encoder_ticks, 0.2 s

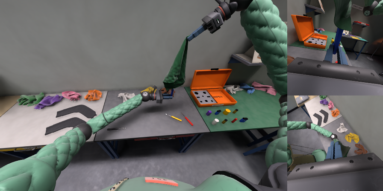R joints 66 60 -30 115 110 -86 -16, 674 -295 1450, 23 67 -70, 95 -32 0, 2. L joints 42 16 -65 93 123 -34 -76, 679 -280 1025, -10 -100 0, -100 10 0, 15. Torso joints 818. Base. Head -5 44. Camera 146 -13 1580, 71 -6 -70, -9 -100 0
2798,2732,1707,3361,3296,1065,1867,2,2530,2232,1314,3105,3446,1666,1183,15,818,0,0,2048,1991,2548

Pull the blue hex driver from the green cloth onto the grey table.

2798,2732,1707,3361,3296,1065,1867,4,2530,2232,1314,3105,3446,1666,1183,0,818,0,0,2048,1991,2548
